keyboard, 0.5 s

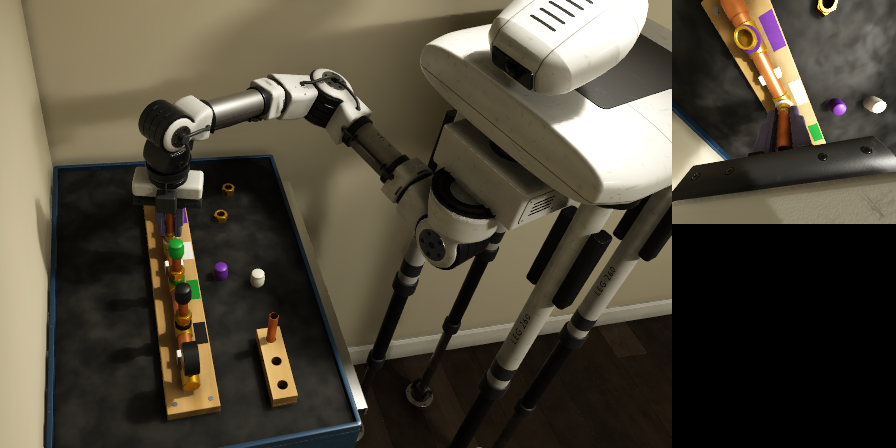R -168 841 825, 1 100 0, 100 -1 7, 17. Base. Camera 923, 11 69 72, 99 -15 0

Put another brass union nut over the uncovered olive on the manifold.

> z26
